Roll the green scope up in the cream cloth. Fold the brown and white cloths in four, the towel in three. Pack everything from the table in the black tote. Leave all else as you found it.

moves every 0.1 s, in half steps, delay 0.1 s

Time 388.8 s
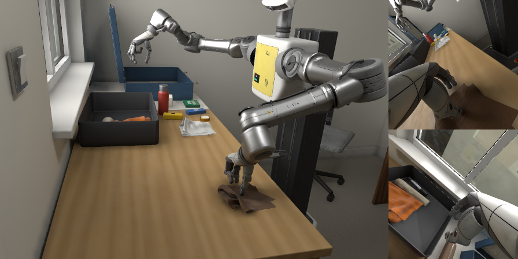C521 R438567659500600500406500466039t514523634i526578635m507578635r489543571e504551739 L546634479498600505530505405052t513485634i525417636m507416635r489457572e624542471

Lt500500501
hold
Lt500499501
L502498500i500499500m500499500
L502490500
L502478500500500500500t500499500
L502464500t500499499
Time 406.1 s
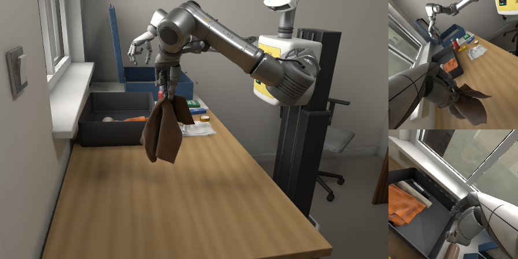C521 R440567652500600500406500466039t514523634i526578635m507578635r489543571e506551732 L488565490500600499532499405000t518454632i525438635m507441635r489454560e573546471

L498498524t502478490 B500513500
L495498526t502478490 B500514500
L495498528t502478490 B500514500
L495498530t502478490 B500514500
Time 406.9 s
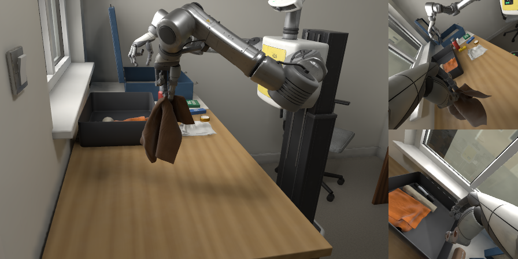C521 R442567641500600500406500466039t514523634i526578635m507578635r489543571e509551721 L488565490500600499532499405000t518454632i525438635m507441635r489454560e573547461

L495496534502500500500t502478490 B500517500
L494496536t502478490e485496507 B500518500
L494498536t502478490e485498507 B500517500
L494498536t502478490 B500518500
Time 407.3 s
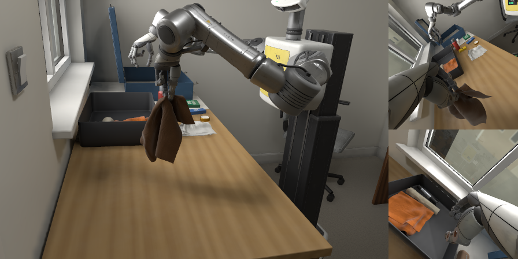C521 R444567635500600500406500466039t514523634i526578635m507578635r489543571e510551715 L488565490500600500532500405000t518454632i525438635m507441635r489454560e572547455

L494500536t502478490 B500518500
L492498535t502478490 B500518500
L492498535t502478490 B500518500
L494498538t502478490 B500519500
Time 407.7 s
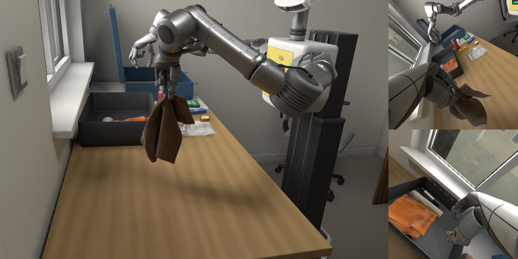C521 R446567627500600500406500466039t514523634i526578635m507578635r489543571e512551707 L488565490501600500532500405000t518454632i525438635m507441635r489454560e571547449

L494498538t502478490 B500519499
L494498536t502478490 B500518500
L494498536t502478490 B500518500
L494498536t502478490 B500518500
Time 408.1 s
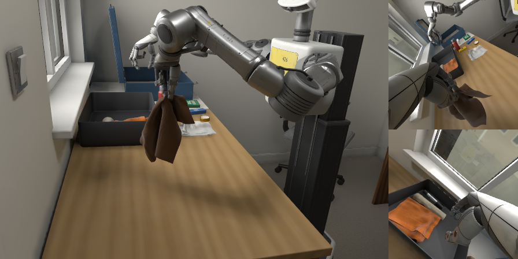C521 R448567620500600500406500466039t514523634i526578635m507578635r489543571e514551700 L488565490501600500532500405000t518454632i525438635m507441635r489454560e570548444

L495498534t502478490 B500517499
L495498534t502478490 B500517500
L494498536t502478490 B500517500
L495498534t502478490 B500517500
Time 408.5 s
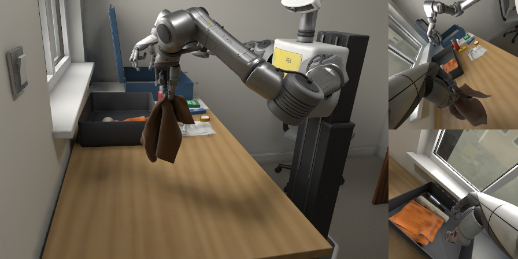C521 R450567613500600500406500466039t514523634i526578635m507578635r489543571e516551693 L488565491501600500532500405000t518454632i525438635m507441635r489454560e568549439

L495500530t502478490 B500516500
L495498530t502478490 B500516500
L495498530t502478490 B500515500
L495498530t502478490 B500514500
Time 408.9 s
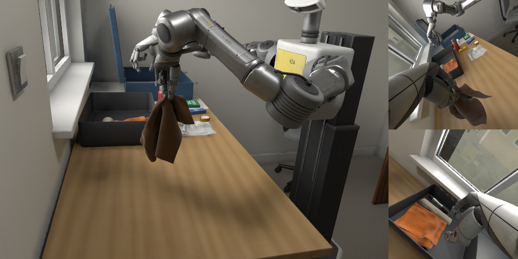C521 R451567606500600500406500466039t514523634i526578635m507578635r489543571e518551685 L488565490501600500532500405000t518454632i525438635m507441635r489454560e566549434

L495498528t502478490 B500513500
L495496526t502478490 B500513500
L498498524t502478490 B500513500
L498500522t502478490 B500512500
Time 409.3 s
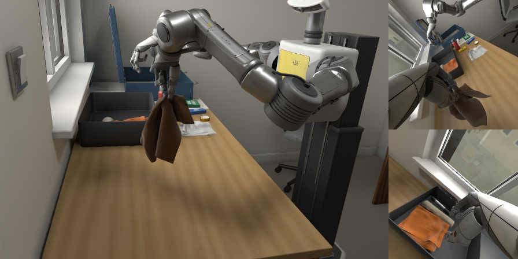C521 R453567601500600500406500466039t514523634i526578635m507578635r489543571e519551681 L488565491500600500532500405000t518454632i525438635m507441635r489454560e565549431

L498500522t502478490 B500511500
L498498520t502478490 B500510500
L498498518t502478490 B500509500
L498498516t502478490 B500508500
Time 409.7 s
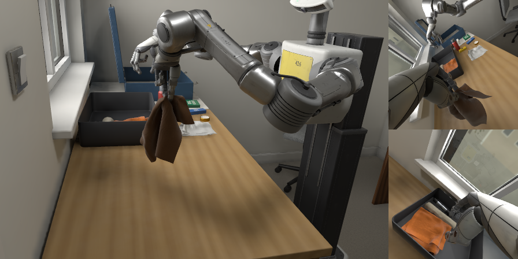C521 R454567597500600500406500466039t514523634i526578635m507578635r489543571e520551676 L488565491501600500532500405000t518454632i525438635m507441635r489454560e563549429

L498498516t502478490 B500507500
L499496514t502478490e491494507 B500507500
L501496510t502478490 B500506500
L501498508t502478490 B500505500
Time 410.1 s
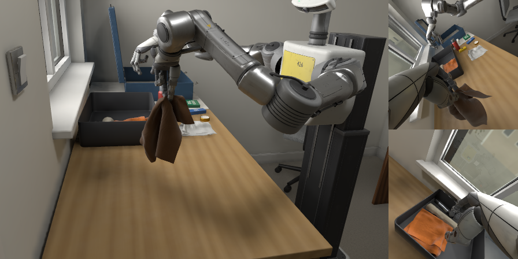C521 R454567594500600500406500466039t514523634i526578635m507578635r489543571e521551673 L488565491501600500532500405000t518454632i525438635m507441635r489454560e563549427

L501500506t502478490 B500503500
L501498506t502478490 B500502500
Lt502478490 B500502500
L502498502t502478490
